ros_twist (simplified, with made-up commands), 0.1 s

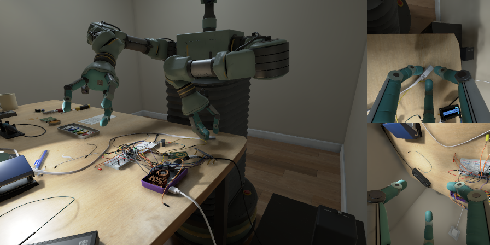R 680 36 157, 61 45 -66, -75 60 -28, 89, tips 0 -57 147, 43 25 147, -43 25 147. L 359 185 25, -20 41 -89, -40 80 45, 27, tips 0 21 147, 18 -11 146, -19 -11 147. Camera 954 506 279, -77 -56 -31, -58 82 -3

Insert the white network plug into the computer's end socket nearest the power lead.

right_twist: {linear: {x: -0.043, y: -0.011, z: -0.019}, angular: {x: 0.22, y: 0.56, z: -0.25}}
right_gripper: {position: 0.070}
right_thumb: {thumb_x: 0.000, thumb_y: 0.025, thumb_z: 0.000}
right_index: {index_x: -0.029, index_y: -0.017, index_z: 0.000}
right_middle: {middle_x: 0.029, middle_y: -0.017, middle_z: 0.000}
left_twist: {linear: {x: -0.003, y: 0.003, z: -0.009}, angular: {x: -0.01, y: 0.01, z: 0.09}}
left_gripper: {position: 0.025}
left_thumb: {thumb_x: 0.000, thumb_y: -0.026, thumb_z: 0.000}
left_index: {index_x: -0.022, index_y: 0.010, index_z: -0.001}
left_middle: {middle_x: 0.016, middle_y: 0.015, middle_z: 0.000}
